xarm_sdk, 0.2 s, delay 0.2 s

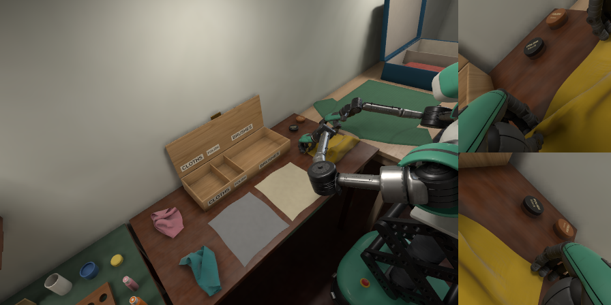R 606 -195 820, 3 0 -100, 98 19 3, 60, tips 15 9 124, 21 84 125, 4 85 125, -13 85 122, -28 87 109. L 590 5 815, 1 0 -100, -99 16 -1, 0, tips 15 -45 122, 20 -58 125, 4 -55 124, -12 -52 122, -27 -54 109. Base. Camera 17 835 1692, 66 -39 -65, -61 -78 -15
right.set_servo_cartesian([606.4, -195.2, 819.8, 178.2, 0.1, 100.7])
right.set_gripper_position(532)
right.move_thumb(15.0, 9.5, 124.5)
right.move_index(21.4, 84.4, 125.4)
right.move_middle(4.1, 84.7, 125.1)
right.move_ring(-12.7, 84.8, 121.7)
right.move_little(-27.7, 87.1, 109.4)
left.set_servo_cartesian([589.9, 4.7, 814.9, -179.3, -0.1, -98.9])
left.set_gripper_position(0)
left.move_thumb(15.2, -45.4, 121.8)
left.move_index(20.3, -57.7, 125.3)
left.move_middle(3.8, -54.6, 123.6)
left.move_ring(-12.4, -52.0, 121.7)
left.move_little(-27.1, -53.6, 109.4)
base.move(0.0, 0.0, 0.0)

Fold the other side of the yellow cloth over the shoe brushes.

right.set_servo_cartesian([606.1, -195.2, 812.0, 178.2, 0.1, 100.7])
right.set_gripper_position(533)
right.move_thumb(15.1, 9.2, 124.5)
right.move_index(21.5, 84.2, 125.4)
right.move_middle(4.1, 84.9, 125.0)
right.move_ring(-12.6, 84.3, 121.7)
right.move_little(-27.6, 86.5, 109.4)
left.set_servo_cartesian([589.8, 4.7, 814.3, -179.4, -0.1, -98.9])
left.move_thumb(16.9, -57.8, 116.5)
left.move_index(19.8, -44.6, 120.3)
left.move_middle(4.0, -51.9, 122.5)
left.move_ring(-12.5, -51.9, 121.7)
left.move_little(-27.0, -53.6, 109.4)
base.move(0.0, -0.1, 0.0)
